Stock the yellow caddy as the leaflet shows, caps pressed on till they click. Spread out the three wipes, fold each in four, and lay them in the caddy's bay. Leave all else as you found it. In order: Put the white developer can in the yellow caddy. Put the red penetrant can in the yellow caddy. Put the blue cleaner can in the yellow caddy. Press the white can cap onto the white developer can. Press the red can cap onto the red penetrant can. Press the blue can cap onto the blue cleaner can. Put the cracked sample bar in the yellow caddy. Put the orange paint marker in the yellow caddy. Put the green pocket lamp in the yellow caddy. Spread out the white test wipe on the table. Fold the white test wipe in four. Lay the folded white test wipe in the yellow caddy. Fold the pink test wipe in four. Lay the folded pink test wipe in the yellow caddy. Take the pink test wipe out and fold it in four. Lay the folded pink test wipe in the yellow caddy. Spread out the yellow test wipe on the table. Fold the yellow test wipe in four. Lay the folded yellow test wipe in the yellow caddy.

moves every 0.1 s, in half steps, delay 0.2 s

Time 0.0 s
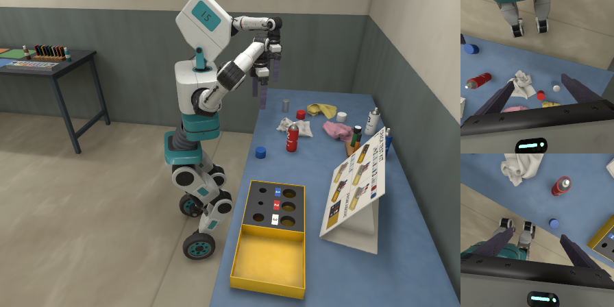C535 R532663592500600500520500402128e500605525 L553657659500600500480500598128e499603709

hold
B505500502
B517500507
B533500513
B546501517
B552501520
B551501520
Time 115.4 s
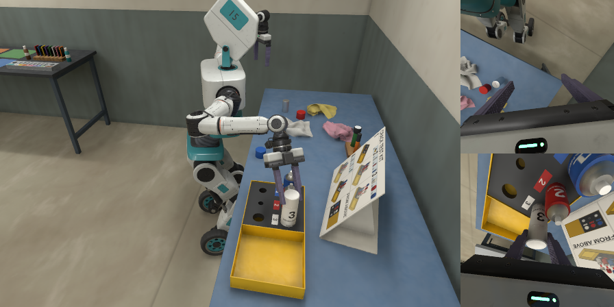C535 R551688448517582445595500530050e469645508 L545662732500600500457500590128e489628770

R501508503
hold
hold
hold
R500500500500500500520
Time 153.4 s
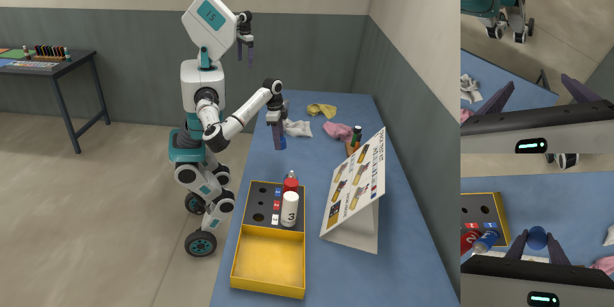C535 R552686533516598494540499591050e486655500 L520662729500600500457500590128e463627767

R498492460502530504500
R499494469503522502500
R499496478502514501500
R497496485501512503500e504502500
R499496486501512503500e502502501
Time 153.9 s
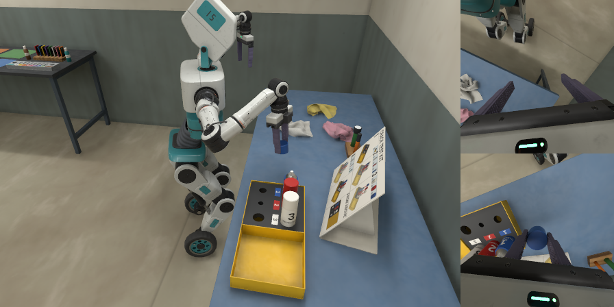C535 R552684523512599495562497579050e485655499 L520662729500600500457500590128e463627767

R501498487499510502500e497500501
R499496481501514503500e488478500 Le498498499
R499492469502524504500e485466503
R500490456506532506500e480452502
R502486448506538506500e478438506
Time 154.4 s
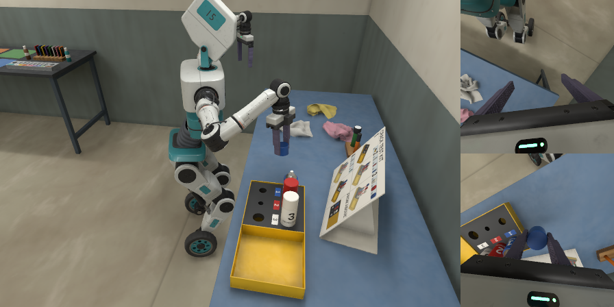C535 R551683518509599495571497571050e484652499 L520662729500600500457500590128e463627767

R501482450506540506500e483432509
R499486458504534505500e489444510
R500492461502530504500e491452511
R501494463502528504500e493456512
R499494469503522502500e496462511
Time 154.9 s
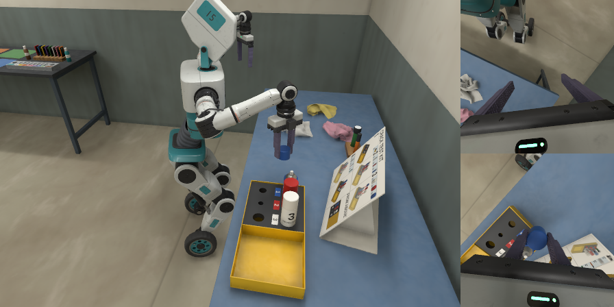C535 R551680506502600498590499544050e479637502 L520662729500600500457500590128e463628767

R499494478502514501500e497472510
R500496488500508500500e499482506
hold
hold
R500502500500500500500
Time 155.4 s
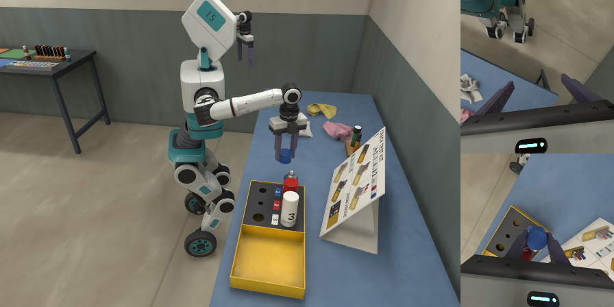C535 R551678500500600500595500530050e479630504 L520662729500600500457500590128e463627767

hold
hold
R500500496
R503500490e501486505
R506502482e507478508
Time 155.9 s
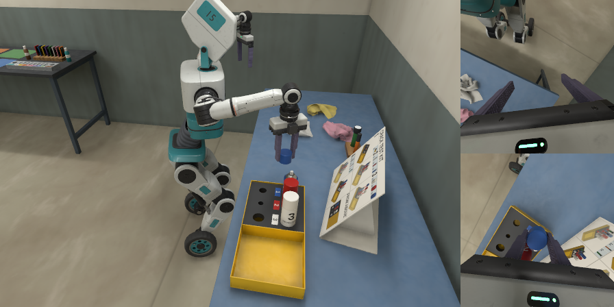C535 R551679500500600500596500530050e479631504 L520662729500600500457500590128e463627767

R510502476e509482508
R512502472500500500500
R513502470
R511504469
R512504472
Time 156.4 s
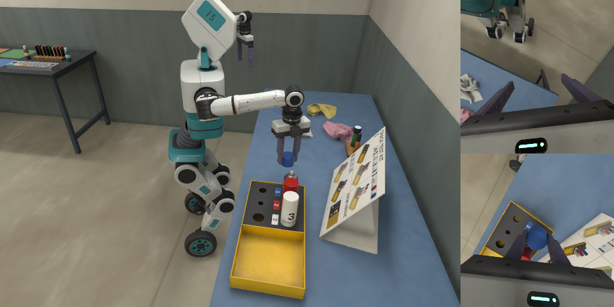C535 R554679494500600500595500530050e482627505 L520662729500600500457500590128e463627767

R510506476
R508508479
R505510487
R503514495
R501516498
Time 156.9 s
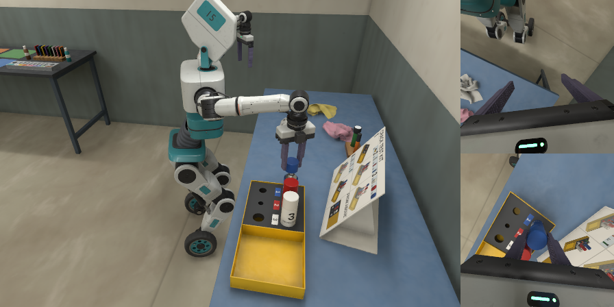C535 R556681487500600500596500530050e485627506 L520662729500600500457500590128e463627767

R500516500
R500516500
R500514500
R500514500500500500507
R500512500
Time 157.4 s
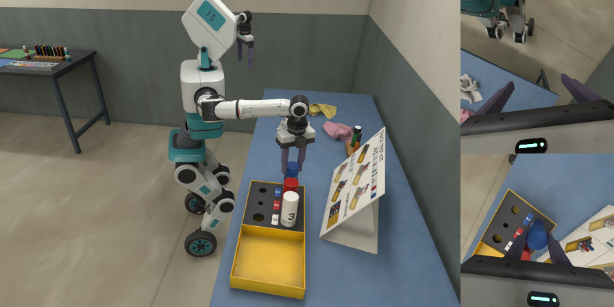C535 R556685487500600500595500530051e484629505 L520662729500600500457500590128e463627767

R500510500
R500510500
R500510500500500500507
R500508500
R500508500
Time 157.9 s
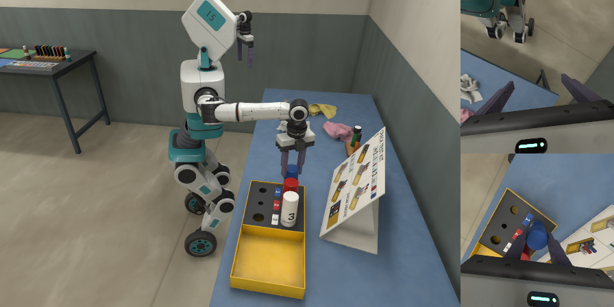C535 R556688487500600500595500530052e484631504 L520662729500600500457500590128e463627767

R500508500
hold
hold
R500510500
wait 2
R500508500502500501504
hold
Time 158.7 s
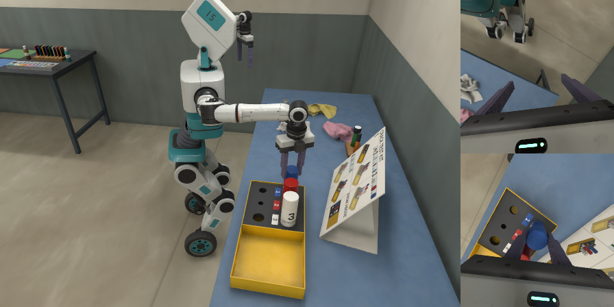C535 R556689487500600500595500530052e484631504 L519662729500600500457500590128e463627767

R500510500
hold
R500512500
R500514500
R500516500
R500518500
R501518498
R501520498
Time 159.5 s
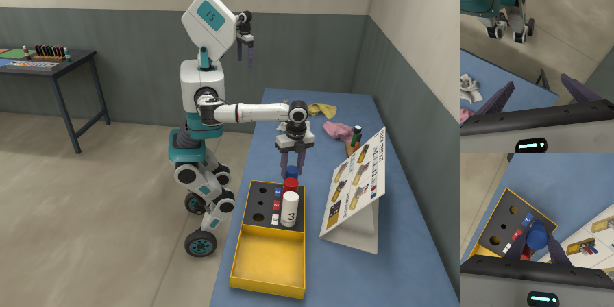C535 R556689487500600500596500530051e484631504 L519662729500600500457500590128e463627767

R500522500
R500524500
R501526498
hold
R500524500
hold
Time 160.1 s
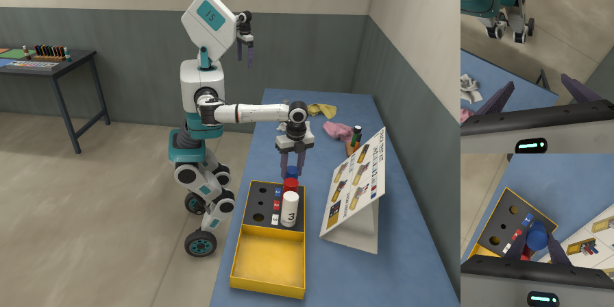C535 R556690487500600500596500530051e484632504 L519663729500600500457500590128e463627767

hold
R501518498502500501506
R501516498
R500512500
R500506500
R500498500
R500492500
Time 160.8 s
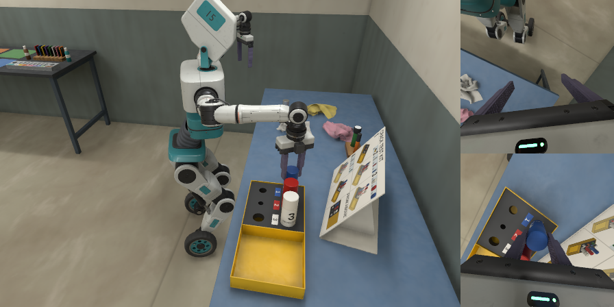C535 R556690487501600500596500530051e484632504 L519662729500600500457500590128e463628767

R500488500
R500484500
R500488500
R500494500
hold
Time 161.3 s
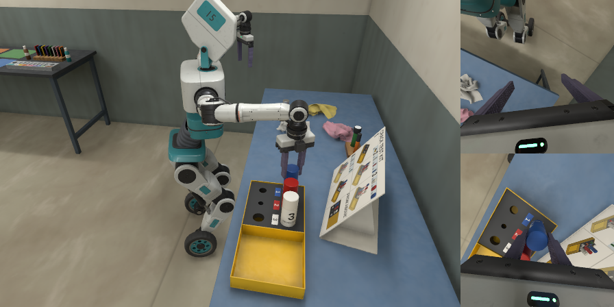C535 R557688487500600500596500530052e484631504 L520662729500600500457500590128e463627767

R500498500
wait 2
R500500500
R500502500
R500506500
R500506500
R500506500
R500506500
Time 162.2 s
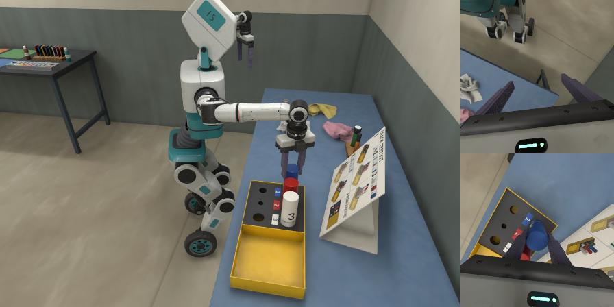C535 R557689486500600500596500530052e484631504 L520662729500600500457500590128e463627767

R500504500
R499502502
R499498502
R500498500
hold
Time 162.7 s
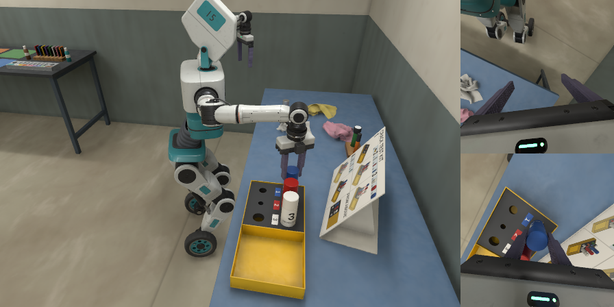C535 R557690487500600500596500529052e484632504 L520662729500600500457500590128e463627767

hold
R500500500500500500514
hold
hold
hold
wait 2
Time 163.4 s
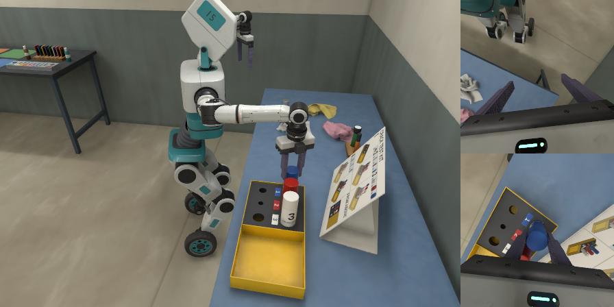C535 R557690486500600500596500530066e484632504 L520662729500600500457500590128e463627767

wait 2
R500494500
R500486500
R499474502
R499464502
R499462502499498502500
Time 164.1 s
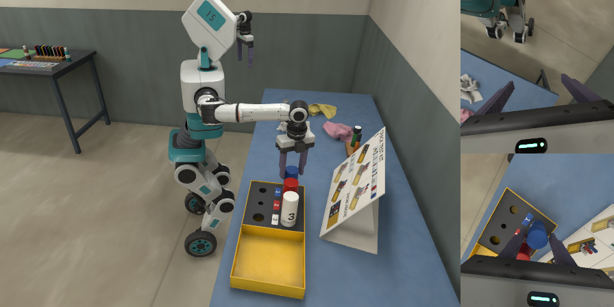C535 R557687487500600500596500530066e484630505 L520662729500600500457500590128e463627767

R501464505497496501500
R502472517495492497500
R498482531490488494500e475502495
R496494542486482492500
R499502550483478493500
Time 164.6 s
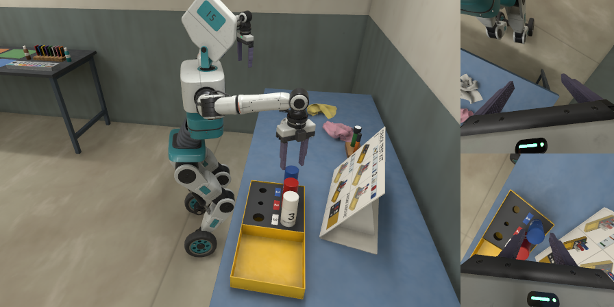C535 R556678490502600496594499535066e482626506 L520662729500600500457500590128e463627767

R500506556482476492500
R500506556483474490500
R500508551485472489500
R501512547487472490500
R504514544490472489500
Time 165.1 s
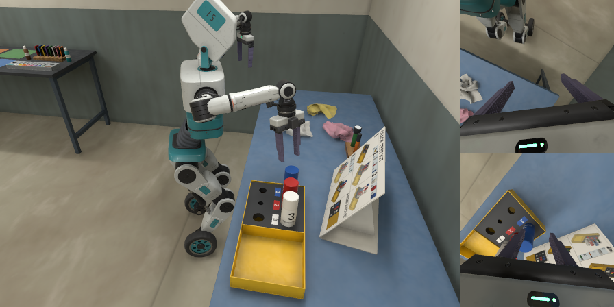C535 R556680505515597481582499557066e474628504 L520662729500600500457500590128e463627767

R506514541491472488500
R506514541494472487500
R506514541494472487500
R507514539492470486500
R507514539492470486500
